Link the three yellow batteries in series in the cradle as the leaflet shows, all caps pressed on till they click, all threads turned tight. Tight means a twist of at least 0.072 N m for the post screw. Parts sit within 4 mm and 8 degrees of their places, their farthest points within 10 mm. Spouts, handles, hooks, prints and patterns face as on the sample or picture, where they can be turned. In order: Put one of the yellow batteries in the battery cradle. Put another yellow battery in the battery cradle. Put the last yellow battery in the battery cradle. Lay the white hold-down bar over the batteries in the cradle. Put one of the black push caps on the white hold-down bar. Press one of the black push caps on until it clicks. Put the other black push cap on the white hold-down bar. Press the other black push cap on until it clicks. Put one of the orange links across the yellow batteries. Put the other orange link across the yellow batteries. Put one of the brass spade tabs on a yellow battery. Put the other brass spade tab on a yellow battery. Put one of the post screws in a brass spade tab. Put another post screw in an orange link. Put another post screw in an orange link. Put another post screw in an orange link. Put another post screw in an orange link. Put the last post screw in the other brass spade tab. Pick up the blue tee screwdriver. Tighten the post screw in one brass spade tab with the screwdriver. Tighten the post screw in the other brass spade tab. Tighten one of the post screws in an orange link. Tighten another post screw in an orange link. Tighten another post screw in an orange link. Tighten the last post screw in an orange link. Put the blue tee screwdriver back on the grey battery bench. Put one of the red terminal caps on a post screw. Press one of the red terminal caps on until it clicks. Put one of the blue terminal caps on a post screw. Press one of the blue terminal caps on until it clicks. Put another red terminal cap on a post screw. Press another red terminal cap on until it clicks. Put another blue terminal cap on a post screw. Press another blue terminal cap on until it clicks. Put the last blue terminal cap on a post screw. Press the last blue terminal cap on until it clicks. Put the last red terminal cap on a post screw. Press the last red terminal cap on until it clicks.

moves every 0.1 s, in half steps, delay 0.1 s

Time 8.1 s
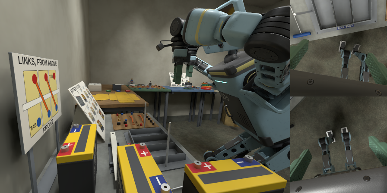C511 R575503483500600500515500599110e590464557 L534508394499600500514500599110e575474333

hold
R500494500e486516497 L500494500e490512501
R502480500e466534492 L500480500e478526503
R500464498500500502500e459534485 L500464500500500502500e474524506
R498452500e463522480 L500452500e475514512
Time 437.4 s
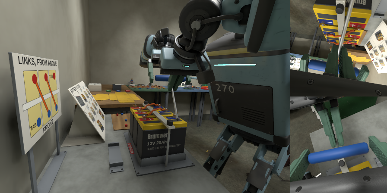C511 R520504357504571429400500493110e503479470 L520510353494572570400499491005e593474280

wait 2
R499492508
R499480518
R498466532
R497460542
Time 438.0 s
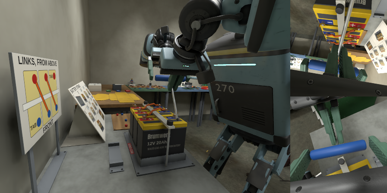C511 R519500361504571429400500493110e504478474 L520510353494571570400499491005e593474280

R498464536
R498476524
R499488512
hold
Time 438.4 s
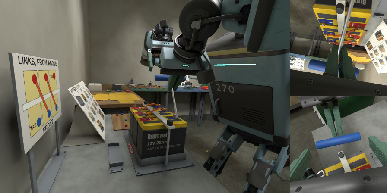C511 R519494367505571429400500493110e505476479 L520510353494572570400499491005e593474280

hold
L506504498496508504500
L512508497491518507500
L522516493485530511500
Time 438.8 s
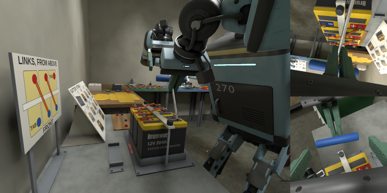C511 R519494367505571429400500493110e505476479 L522511352496574568400496498005e592474281

L533524488479542515500
L539528487475552518500e496488506
L541528485473558520500
R500500500 L541530483471558520500
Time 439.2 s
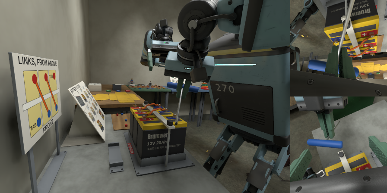C511 R519494367505571429400500493110e505476479 L530517350508585552408487536005e591472282

L541532481471558520500
L539530481471558520500
L537528480471558520500e500484504
L535528480471558520500e504478502
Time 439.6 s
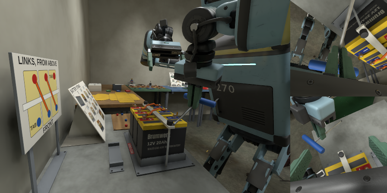C511 R519494367505571429400500493110e505476479 L538523346511596526435487575005e591470282

L535530482473554518500
L529536486477546515500
L521542487481538513500
L512550493489522507500
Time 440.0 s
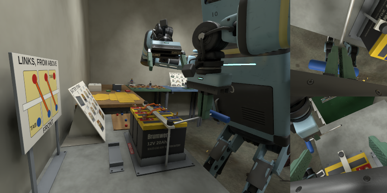C511 R519494367505571429400500493110e505476479 L545531342505600504467497594005e592469282

L506558496496510504500
L502566498
L502568500e492530501
L500566502
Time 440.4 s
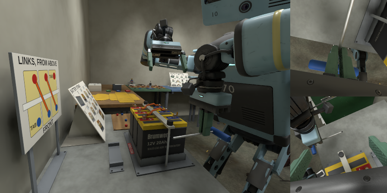C511 R519495367505571429400500493110e505476479 L545545342503600502472499596005e590475282

L500566502
L500566500
L500566500
L500566500e492530505
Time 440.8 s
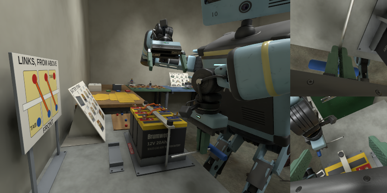C511 R519494367505571429400500493110e505476479 L545560342504600502471499596005e589484283

L500568500
L500566500
L500566500
L500560500
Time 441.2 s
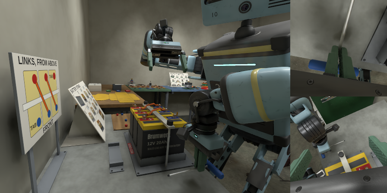C511 R519494367505571429400500493110e505476479 L545575342504600502471499596005e587492284

L502556500
L500540500
L500524500
L500510500
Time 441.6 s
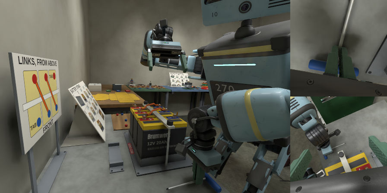C511 R519494367505571429400500493110e505476479 L545584342504600502472499596005e586497286

hold
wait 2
L500502500
L500504500e496496504
L500506500
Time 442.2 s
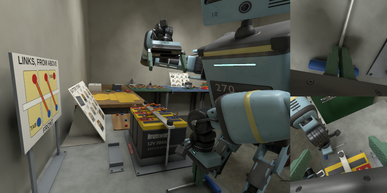C511 R519494367505571429400500493110e505476479 L545585342503600502472499596005e586497286

L500504500
R500500500 L500500500
hold
hold
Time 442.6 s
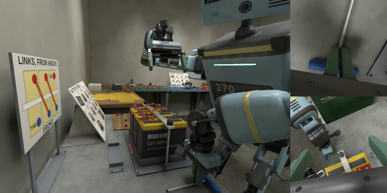C511 R519494367505571429400500493110e505476479 L545585342503600502472499596005e586497286

hold
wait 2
L500500500500500500517
hold
hold
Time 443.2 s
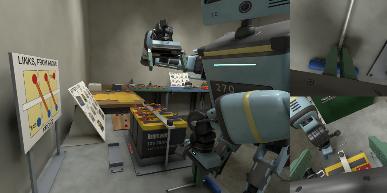C511 R519494367505571429400500493110e505476479 L545585342503600502472499596021e586497286

hold
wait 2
R498494504500502500500 L500492500
R493490512502504498460 L500480500
R482494529506510498460 L500464500
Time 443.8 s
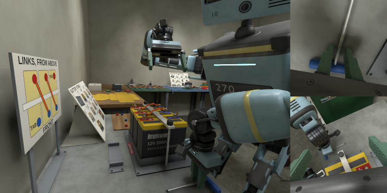C511 R518493368504571430400500495105e505475480 L545583342503600502472499596022e586496286

R471508548510516497460 L500450500
R459528569514522495460 L500434500
R452544583516526493460 L498422500e505452492
R448552589518530493463 L500412500
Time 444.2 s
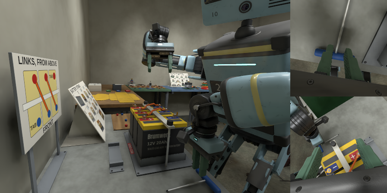C511 R510498382496577437401504511052e508476491 L545570342503600502471499596022e588488284

R448554589520530493500e526506562 L500408500
R448554587520530493500 L500406500
R448552589518530493500 L500404500
R450554591518530493500 L500414500
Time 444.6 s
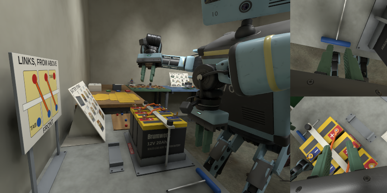C511 R499510401488586450406506534029e514479503 L545549342503600502471499596022e590477282

R448552591520530493500 L500426500e508454501
R448552589520528493500 L500448500e504464504
R450552589518528493500 L500468500e502482502
R450552591518530493500 L500484498e502494502
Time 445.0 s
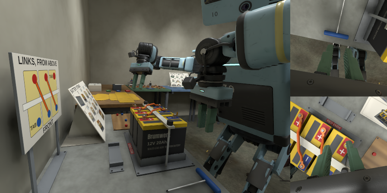C511 R487521421483593466416504554029e520482512 L545536342503600502471499596022e592470282

R454558587518530493500
R459562575518530493500
R468576564517530489500
R477588549513530487500e498512498
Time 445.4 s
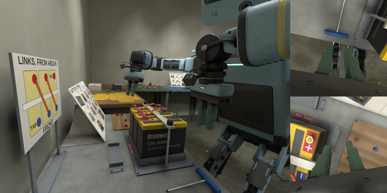C511 R478536438484597483431501572029e523485516 L546536342503600502471499596022e592470282

R486600537513530487500
R488604529511530487500
R490606527511530485500
R490596525509528485500
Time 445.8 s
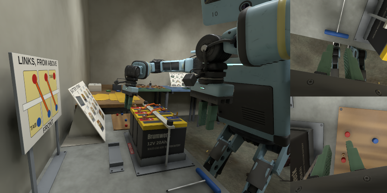C511 R475559445492600494449501586029e520490512 L546536342503600502471499596022e592470282

R493586522509524487500
R495564516507518492500
R497540510504512496500e493504489
R500518506e494498494
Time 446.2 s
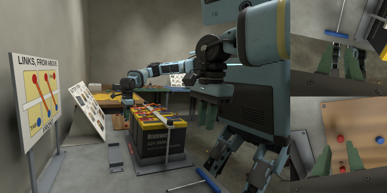C511 R474573449499600500463500593029e518495508 L545536342503600502471499596022e592470282

hold
hold
hold
R500512500
R500524500
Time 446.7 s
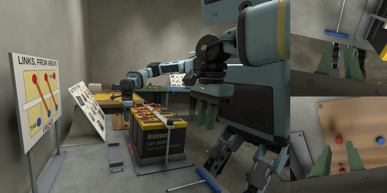C511 R474574449499600500463500593029e517495508 L546536342503600502471499596022e592470282

R500538502
R500544502
R500534502
R500520500
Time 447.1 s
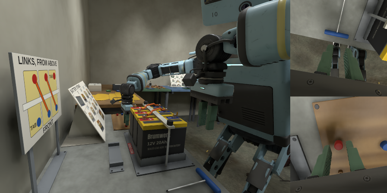C511 R474582449499600500463500593029e517498506 L546536342503600502471499596022e592470282

hold
R500504500
hold
R500500500
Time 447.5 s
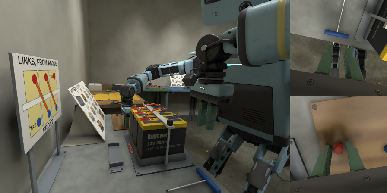C511 R474584449499600500463500593029e517499506 L546536342503600502471499596022e592470282

R500498500500500498471
hold
R500500500500500500500
hold
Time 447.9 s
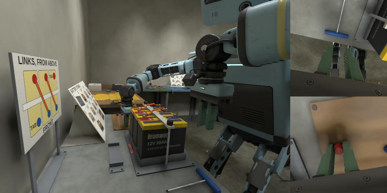C511 R474584449500600500463500593016e517499506 L546536342503600502471499596022e592470282

hold
hold
R500488498
R500470496
R503442492
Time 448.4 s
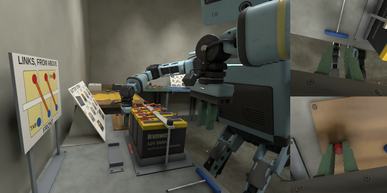C511 R474582449500600500463500593016e517498506 L545536342503600502471499596022e592470282

R505420488
R507408482
R508398476e496462500
R508396474500498500500
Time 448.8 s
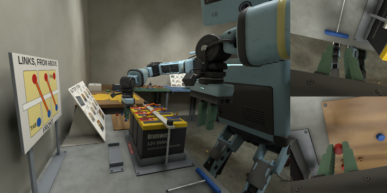C511 R475564446500600500463500593016e517491508 L546536342503600502471499596022e592470282

R508396476
R510400475
R510406467
R515426451
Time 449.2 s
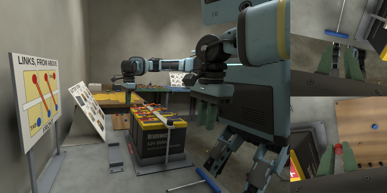C511 R477541440499600500462500592016e516485506 L546536342503600502471499596022e592470282

R522448437500498500500e477476460
R529474420e470482444
R534490406e466490432
R537500400500498498500e467496424
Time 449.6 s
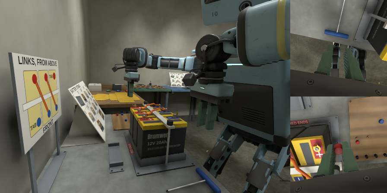C511 R483532425499600500461500592016e510481495 L546536342503600502471499596022e592470282

R537500398e471496422
R539502398
R539500398
R537498398
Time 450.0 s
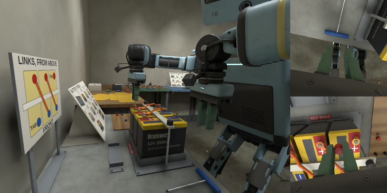C511 R491532403500600500460500592016e504481476 L546536342503600502471499596022e592470282

R537500400e490494411
R534504412498498500500
R527506428
R517508453
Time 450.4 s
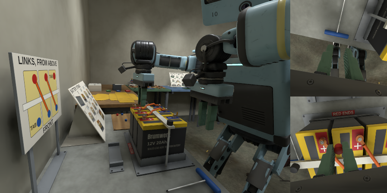C511 R499532383500600500460500591016e503481458 L546536342503600502471499596022e592470282

R510510473
hold
R500502498
hold
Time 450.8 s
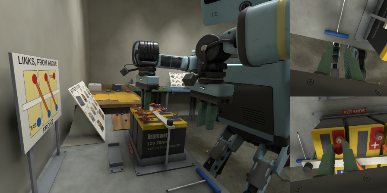C511 R501534377500600500460500591016e503481454 L546536342503600502471499596022e592470282

hold
R500504500
R500510500
R498518502
R498522502
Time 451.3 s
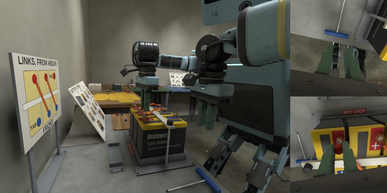C511 R501535377500600500460500591016e503483454 L546536342503600502471499596022e592470282

R500520500
R500514500
R500508500
hold
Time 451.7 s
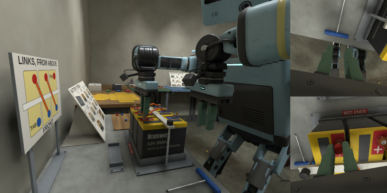C511 R500539377500600500460500591016e503484455 L546536342503600502471499596022e592470282

hold
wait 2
R500502502
R498506502
R500508500
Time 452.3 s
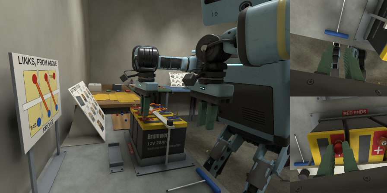C511 R500540378500600500460500591016e503485455 L546536342503600502471499596022e592470282

R500506500
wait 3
R500504500
R500508500
R500516500
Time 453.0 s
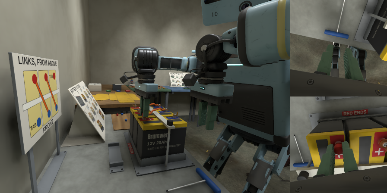C511 R500540378500600500460500591016e503485455 L546536342503600502471499596022e592470282

R500522500
R500526500 L498500500
R500530500
hold
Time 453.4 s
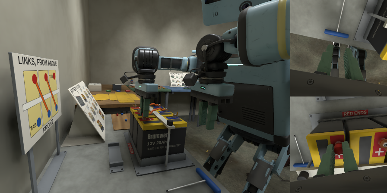C511 R500541378499600499460501591016e503486455 L546536342503600502471499596022e592470282

hold
R500520502
R500514502e500498500
R500506500
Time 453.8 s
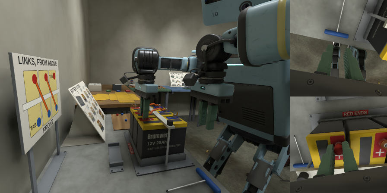C511 R500541378500600499460501591016e503485455 L546536342503600502471499596022e592470282

R500502500502500500500
R500500500
hold
hold
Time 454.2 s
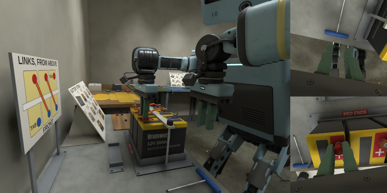C511 R500541378500600500460500591016e503485454 L545536342503600502471499596022e592470282

R500500500500500500510
R500500500500500500505
hold
hold
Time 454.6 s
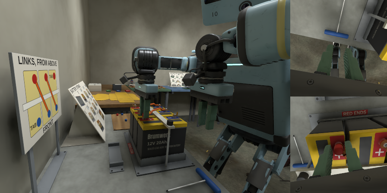C511 R500541378500600500460500591021e503485454 L545536342503600502471499596022e592470282

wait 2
R502492500
R502482500
R500478500
R500480500
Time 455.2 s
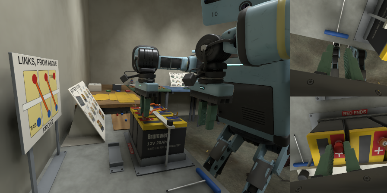C511 R500538378500600500460500591021e503483454 L545536342503600502471499596022e592470282

R500488502
hold
hold
hold
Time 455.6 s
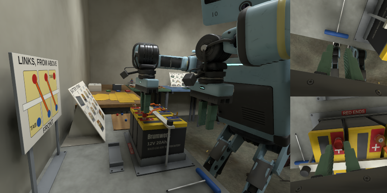C511 R500536378500600500460500591021e503482455 L545536342503600502471499596022e592470282

R500500498500500500479
hold
hold
hold
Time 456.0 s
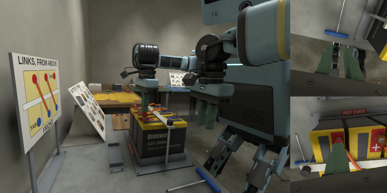C511 R500536378500600500460500591000e503482454 L545536342503600502471499596022e592470282

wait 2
R500506500
R500512500
R500518502
R500520500
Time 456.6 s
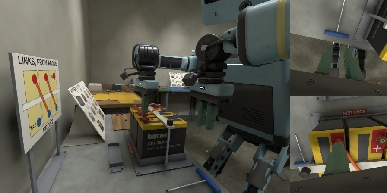C511 R500537378500600500460500591000e503483455 L546536342503600502471499596022e592470282

R500526502
R500532502
hold
hold
R500518502
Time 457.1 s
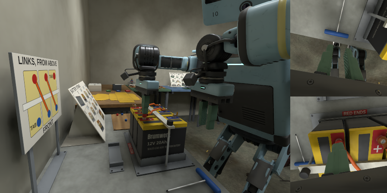C511 R501538378499600499460500591000e503484455 L546536342503600502471499596022e592470282

R498504504
R495486518
R488468535500500500529
R482466559e500476558
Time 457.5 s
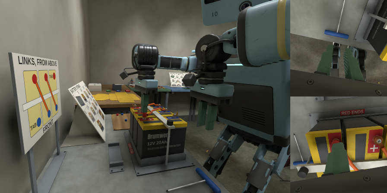C511 R499534381500600500459500591002e503482458 L545536342503600502471499596022e592470282

R477480579
R470490592
R468498598
R467500600502502500500
